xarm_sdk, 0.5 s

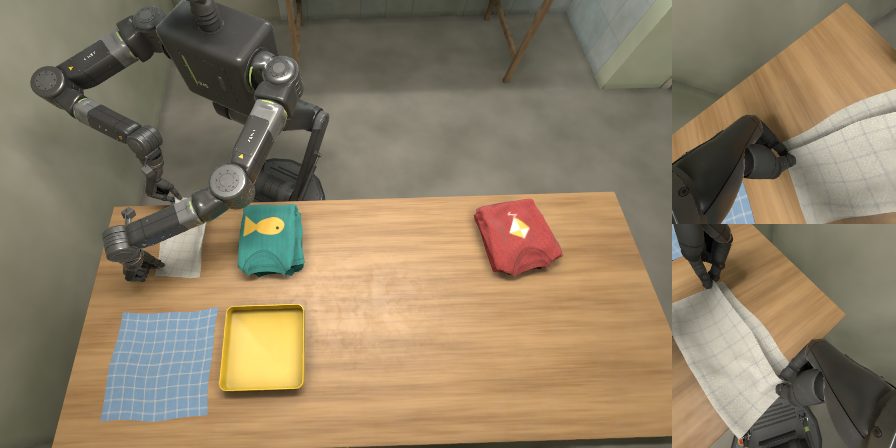R 380 -26 37, -16 49 -86, 73 -52 -43, 0, tips 12 39 125, 17 51 125, 6 45 63, -10 43 56, -22 42 51. L 591 76 39, -27 36 -89, -53 72 45, 0, tips 20 -43 125, 17 -52 126, 6 -45 63, -10 -43 56, -22 -42 51. Base. Camera 638 715 1074, -37 -20 -91, -47 88 -1
right.set_servo_cartesian([380.5, -25.8, 37.2, -153.2, -16.1, 46.5])
right.set_gripper_position(0)
right.move_thumb(11.8, 39.3, 124.6)
right.move_index(16.7, 50.7, 125.4)
right.move_middle(6.4, 45.0, 63.0)
right.move_ring(-10.1, 42.8, 56.1)
right.move_little(-21.8, 41.7, 50.7)
left.set_servo_cartesian([590.7, 76.2, 38.5, 153.4, -0.1, -143.4])
left.set_gripper_position(0)
left.move_thumb(20.2, -42.7, 124.7)
left.move_index(16.7, -51.9, 125.8)
left.move_middle(6.1, -44.7, 62.7)
left.move_ring(-10.2, -43.2, 55.8)
left.move_little(-22.0, -42.2, 50.7)
base.move(0.0, 0.0, 0.0)

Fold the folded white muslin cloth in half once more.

right.set_servo_cartesian([384.9, -33.1, 28.5, -153.1, -16.0, 46.5])
right.set_gripper_position(1)
right.move_thumb(17.6, 61.7, 115.4)
right.move_index(20.9, 30.0, 115.8)
right.move_middle(6.5, 45.1, 63.0)
right.move_ring(-10.6, 42.4, 55.7)
right.move_little(-21.4, 41.7, 50.6)
left.set_servo_cartesian([594.9, 67.6, 28.7, 152.2, 0.2, -143.4])
left.move_thumb(17.9, -64.1, 115.3)
left.move_index(20.5, -30.0, 115.8)
left.move_middle(6.1, -44.7, 63.1)
left.move_ring(-10.2, -42.9, 55.8)
left.move_little(-21.4, -41.3, 51.3)
base.move(0.0, 0.2, 0.0)
